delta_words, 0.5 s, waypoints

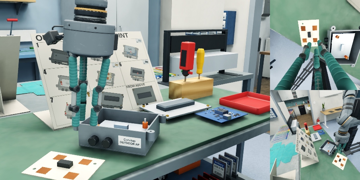R -107 199 567, -10 100 0, -37 -3 93, 27. Camera 314, 0 24 97, 100 -1 0

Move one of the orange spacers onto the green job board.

R right 89 down 8 away 84 tipaway 2 ccw 33 tipright 3
